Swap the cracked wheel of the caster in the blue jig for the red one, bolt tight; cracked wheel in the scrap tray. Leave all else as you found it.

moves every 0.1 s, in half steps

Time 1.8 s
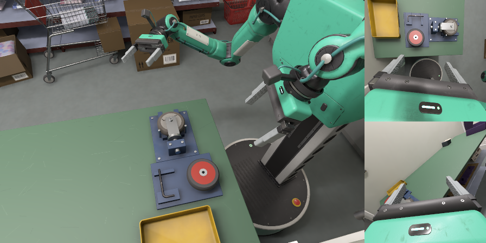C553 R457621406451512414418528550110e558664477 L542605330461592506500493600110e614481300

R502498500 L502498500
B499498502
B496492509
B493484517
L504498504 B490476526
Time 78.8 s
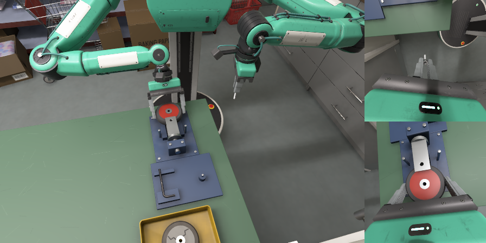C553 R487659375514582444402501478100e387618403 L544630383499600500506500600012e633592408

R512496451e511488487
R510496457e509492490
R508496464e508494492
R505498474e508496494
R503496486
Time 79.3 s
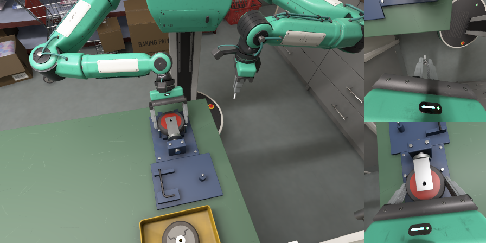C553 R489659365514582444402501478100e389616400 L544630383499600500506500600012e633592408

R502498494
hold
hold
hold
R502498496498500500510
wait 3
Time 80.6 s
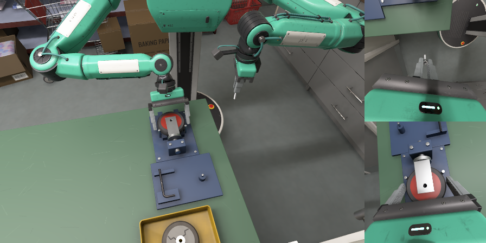C553 R490659364513582444402501478110e389616400 L544630383499600500506500600012e633592408

R495474518
R492454530
R488438543
R475436525504500496460
R457444486511498489460
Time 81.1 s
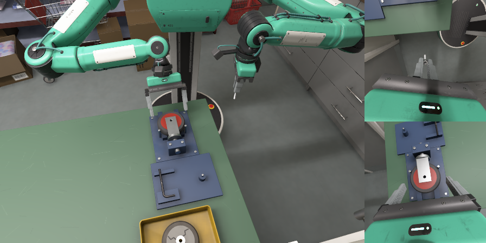C553 R486647371515582445402502478098e386611400 L544630383499600500506500600012e633592408

R442456453519496485460e422452544 L488498499
R437468435521496483460e426454548 L470498492
R442480427521496481460e442466543 L447498485
R454486418521496479475 L425498478
R467494412521496479500 L408496473
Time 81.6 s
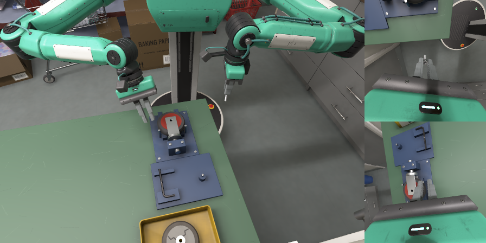C553 R471639353531587462406523477013e370601411 L533630380499600500506500600012e623592400

R483504409521496481500 L404496471
R499512406521496481500 L404496471e407494451
R513518407519496483500 L406498471e412494458
R522524411517496483500 L408498471e412494464
R528532414517496485500 L406496473e408492469
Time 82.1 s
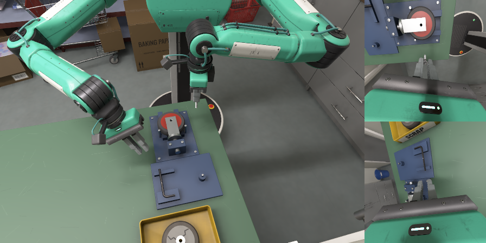C553 R471643327548586480413544480013e379604403 L506629372499600501506499600012e597591388

R529540436513498489500 L413502474
R530544464506500494500 L421516476
R523540487502500498500 L441526485
R516528497 L468530494
R512516503 L490526499
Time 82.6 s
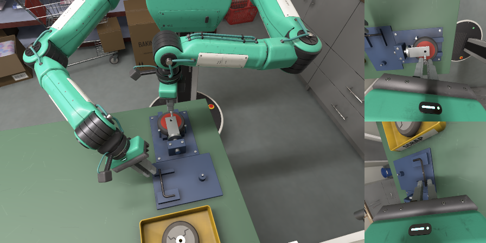C553 R476653317553584487416551482013e389610397 L488634366499600501506499600012e579592384

R508508504 L498520502
R504502502 L500510502
R502500502 L500504502
R502500502 L500502502
hold
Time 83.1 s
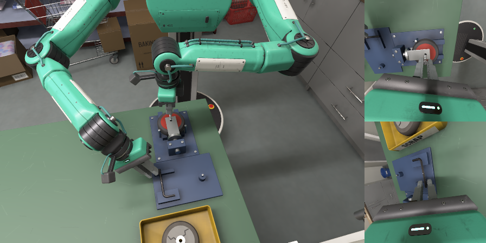C553 R477655317553584487416550482013e390611397 L487638366499600500506500600012e579594384

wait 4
R502496502 L504498502
hold
hold
hold
L502500504
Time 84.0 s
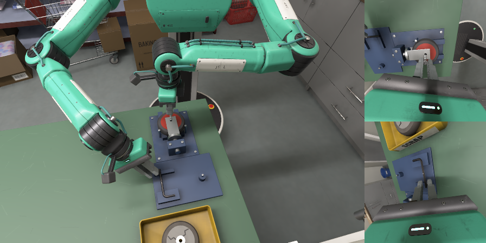C553 R477655317553584487416550482013e390611397 L487638366499600500506500600012e579594384

L504504504
L504508504
L502510502
L502512502
L502514502
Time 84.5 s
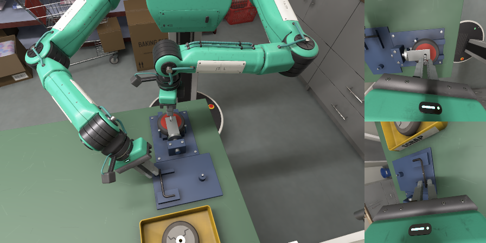C553 R477655317553584487416550482013e390611397 L487640366498600500506500600012e579596384

hold
L504512502
hold
hold
L504500504
